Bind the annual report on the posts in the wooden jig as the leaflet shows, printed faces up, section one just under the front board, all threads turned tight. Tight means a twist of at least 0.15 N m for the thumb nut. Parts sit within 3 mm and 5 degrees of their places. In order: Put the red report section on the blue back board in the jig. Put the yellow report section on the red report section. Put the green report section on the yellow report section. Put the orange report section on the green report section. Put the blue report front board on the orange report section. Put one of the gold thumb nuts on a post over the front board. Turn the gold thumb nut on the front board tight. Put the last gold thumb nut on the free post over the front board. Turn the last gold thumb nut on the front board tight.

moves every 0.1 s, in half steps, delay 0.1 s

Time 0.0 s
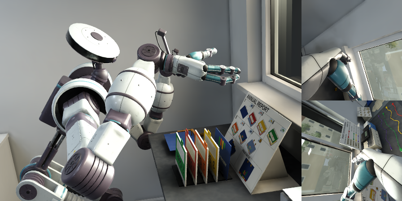C516 R555558545593501537534540415119t521486652i530630654m506630655e444614474 L574606716579504439446457427119t521513652i530370654m506370654e471698736

hold
B495502500
B483506500
B468510500
B457514500
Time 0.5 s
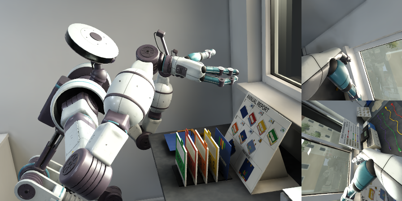C516 R552559546593502538534541415119t521486652i530630654m506630655e442614475 L570607717579504439446457427119t521513652i530370654m506370654e468698737

B455515500
B462512500
B476507500
hold
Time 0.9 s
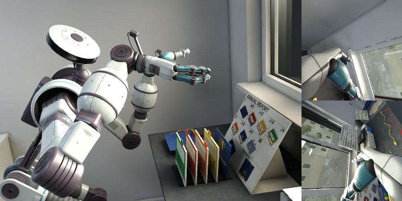C516 R531557551593501537534540415119t521486652i530630654m506630655e423614479 L549605721579503439446457427119t521514652i530370654m506370654e450698741

hold
hold
hold
hold
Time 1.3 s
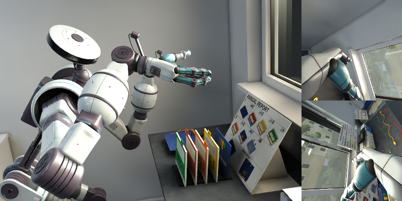C516 R533558550593502537534540415119t521486652i530630654m506630655e421614480 L551606721579504439446457427119t521514652i530370654m506370654e448698741

hold
hold
hold
hold
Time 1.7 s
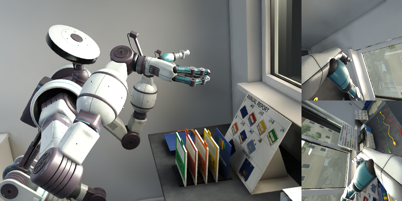C516 R532558550593501537534540415119t521486652i530630654m506630655e421614480 L550606721579504439446457427119t521514652i530370654m506370654e448698741

hold
R498498500 L500498500
R500492500e496488498 L500492500e505496486
R500482500e492474498 L500482500e508488471
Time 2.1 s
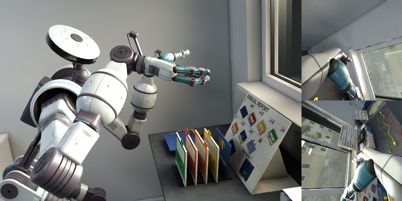C516 R532558550593501537534540415119t521486652i530630654m506630655e421614480 L550606721579504439446457427119t521514652i530370654m506370654e448698741

R498472498e488462497 L498470500e506476468
R496462498e486452497 L498462498e504468468
R496454500e484440497 L498454498e506460470
R500450500500500500500e480426495 L500448500e512454471
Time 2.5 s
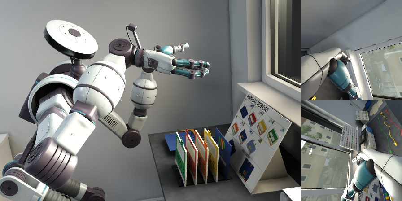C516 R531550550593501537534540415119t521486652i530630654m506630655e419606479 L550598721579504439446457427119t521514652i530370654m506370654e450693735

R500446500e474414493 L500446502e515452473
R500448500e476420495 L500448500500500500500e511454477
R498454500e482434497 L500454500e505458482
R498456500e484438499 L502458500e503460484
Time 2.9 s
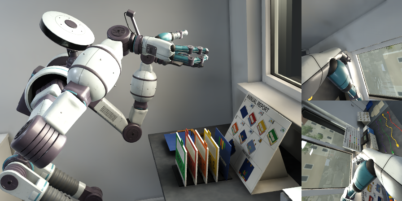C516 R531539550593501537534540415119t521486652i530630654m506630655e413588478 L550586721579503439446457428119t521514652i530370654m506370654e453683729

R500458500e482434499 L502458500e503460484
R500454500e478430497 L500454500e503458484
R500454500500500500500e478428499 L498452500e503456484
R498456500e484438499 L498456500e499458484
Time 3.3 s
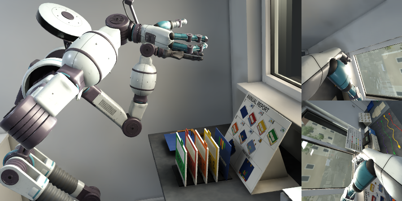C516 R531529550593501537534540415119t521486652i530630654m506630655e409573478 L550577721579503439446457428119t521514652i530370654m506370654e454673726

R498458500e482438499 L500458500500500498500e497458482
R500456500e478430499 L502456500e499458482
R500456500500500500500e478426501 L500454500e503454484
R498458500e482436501 L498458500e499456486
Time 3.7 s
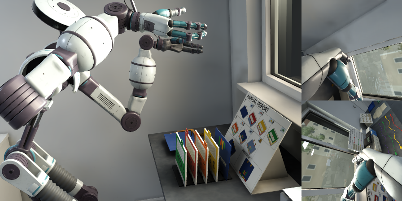C516 R531519550593500537534540415119t521486652i530630654m506630655e405558478 L550567721579502439445458428119t521514652i530370654m506370654e454664722

R498458500e482438501 L500458498e497456484
R498456498500500500500e480430501 L500456498e499452482
R498456498e480430501 L500456500e497454480
R498460500e482432503 L498458502e493454480
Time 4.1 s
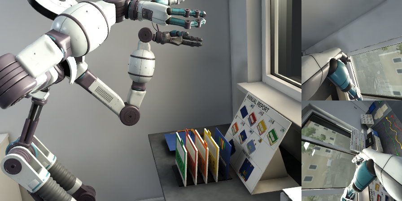C516 R531511550593500537534540415119t521486652i530630654m506630655e401543478 L550558721579502439445458428119t521514652i530370654m506370654e453654719

R500460500e482428503 L500458500e493452478
R500458500e480424503 L500460500e491452476
R500462498e480426503 L500462500e489452475
R502470500e482430503 L500470500e482456471
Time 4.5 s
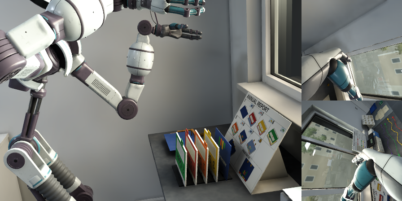C516 R531501550593500537534540415119t521486652i530630654m506630655e397528478 L550548721579502439445458428119t521514652i530370654m506370654e452643714

R504480500500500502500e486436503 L502482498e476462469
R504492500e492458502 L504496500500498502500e482476473
R504502500e498482502 L504506500e495490478
R504506500500500502500e502496502 L502508500500500502500e501500490
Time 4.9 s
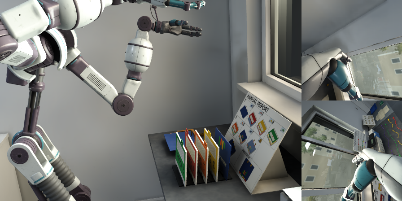C516 R531498550593500538534540415119t521486652i530630654m506630655e394515479 L550546721579503439446457427119t521514652i530370654m506370654e448635708

Re500500500
L500490500
hold
hold
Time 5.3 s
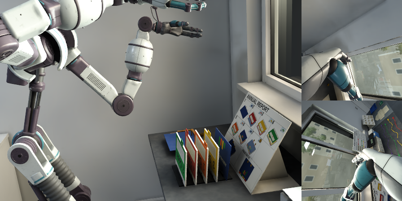C516 R532498551593501538534540415119t521486652i530630654m506630655e394515479 L550546721579504439446457428119t521514652i530370654m506370654e448636707

hold
Li502500500m501500500
Li503500500m502500500
Li503500500m503500500
hold
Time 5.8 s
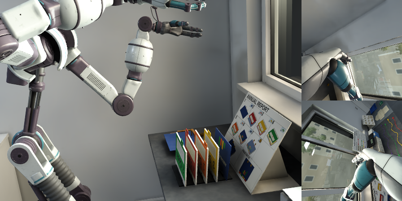C516 R532498550593501538534540415119t521486652i530630654m506630655e394515479 L550546721579504439446457427119t521514652i532371654m507370654e448635707

hold
hold
hold
L497504488506502502500t500499500i500504501m500502500e492506531
L495512474512506503500t500495501i500508501m500505500e480510565
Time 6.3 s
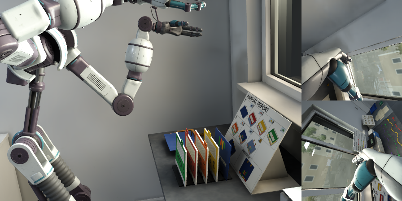C516 R532498550593501538534540415119t521486652i530630654m506630655e394515479 L550546721579504439446457427119t521514652i533371654m509370654e448635707

L491524454522512505500t500492501i500510501m500508500e466510606
L488534435531518508500t500490501i501510500m500510500e461500630
L485546419539524510500t500490501i501510500m500511500e470492606
L485550407543528512500t500489500i500510500m500511500e488488563
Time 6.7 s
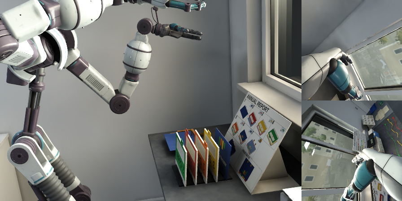C516 R532498551593501538534540415119t521486652i530630654m506630655e394515479 L548553709572520434441469426102t522504653i534384655m509380654e441637727

L484554399545528514500t500489500i500511500m500511500e502486536
L486552397545528512500t500489500i500511500m500511500e511482525
L486552399545528512500t500490500i500511500m500511500e519478519
L484552401543526512500t500490500i500510500m500511500e525476513
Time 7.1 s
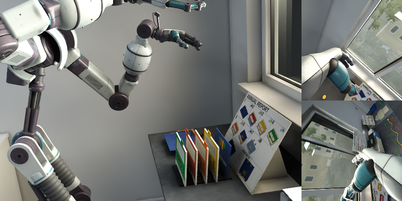C516 R532498550593501538534541415119t521486652i530630654m506630655e394515479 L544566687556548433429487431075t522491653i534397655m509394654e441634737

L483552403543526512500t500490500i500510500m500511500
R500500500 L485552403543526512500t500490500i500511500m500511500
L486552401541526512500t500491500i500511500m500511500
L486554401541526512500t500491500i500511500m500511500
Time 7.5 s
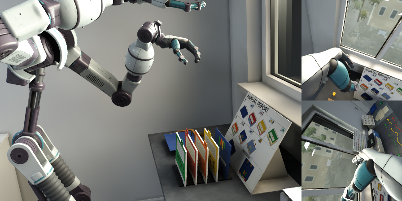C516 R532498551593501537534540415119t521486652i530630654m506630655e394514479 L540578666539572443418501443050t522479653i534410655m509407655e447629738

L485554403541524512500t500490500i500506500m500511500e545468477
L485554405539524512500t500490500i500505500m500505500e546466471
L485556405537524512500t500495500i500502500e544470461
L483556405537522510500t500495499i500506499m500503499e548458469
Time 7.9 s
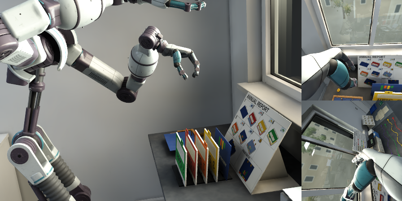C516 R532498550593501537534540415119t521486652i530630654m506630655e394514479 L536592646524590462408508461029t522468654i534419655m509418655e456623732

L483558405537522510500t500499500i500501500m500502500e561430489
L483560407535522510500t500497500m500502500e572408494
L483562411533520510500t500492498i499503499m500503499e571404486
L483562413529518508500t500499500i500499500m500501500e565406472
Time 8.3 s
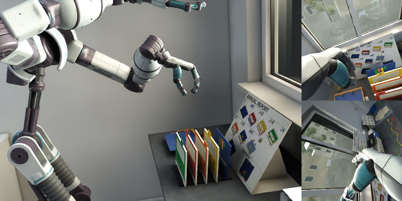C516 R532498550593501537534540415119t521486652i530630654m506630655e394514479 L532605626513598486403510478024t522465653i534421655m509420654e469609728

L483564419520514507500t499500500i500499500e548432459
L482564427514510505500e523476449
L483564441508506504500e503510452
L485556455502504502500e494520464
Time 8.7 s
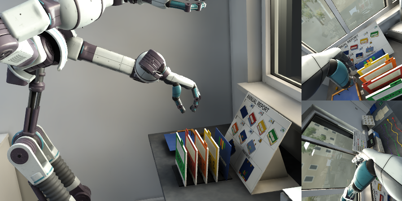C516 R532498550593501537534541415119t521486652i530630654m506630655e394514479 L528620610508600501401508489021t521463653i534421655m509421654e479595719

L488548473
L493538486
L498524496
L498514498
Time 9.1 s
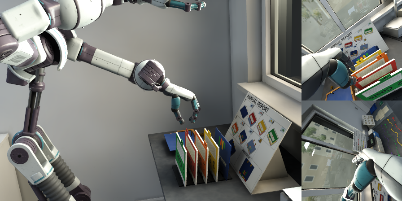C516 R532498550593501538534540415119t521486652i530630654m506630655e394515479 L526629605508600502401508490021t521463653i534421655m509421654e478599713

L498506500
L500502500
hold
hold
hold
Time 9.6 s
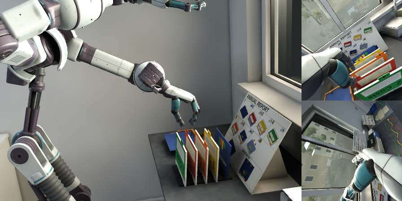C516 R532498550593501538534540415119t521486652i530630654m506630655e394515479 L526631605508600501401508490021t521463653i534421655m509421654e477601713

L500504500t500497500i500504500m500503500
L498510500t500496500i500505500m500505500
L498520502t500496500i500505500
L498526502t500496500i500506500m500505500
L498532502500498500500t500496500i500505500m500505500e494510506
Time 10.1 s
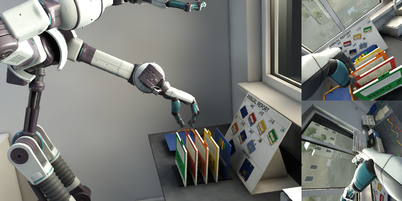C516 R532498550593501538534540415119t521486652i530630654m506630655e394515479 L525633605508600501401508490014t521460653i534425655m509425654e476602714

L498534502t500496500i500506500m500505500
L498530502t500496500i500506500m500505500
L498522502t500496500i500506500m500505500
L500512502t500496500m500505500
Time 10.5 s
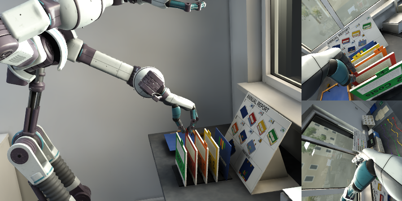C516 R532498550593501538534540415119t521486652i530630654m506630655e394515479 L525640606507600502401508489003t521455653i534432655m509431655e475604714

Lt500500499i500502499m501500500
Lt501491497i499505498m500503498
L500502500t502481493i497509496m499507495
L500498500498500502500t503475490i497513495m498511494
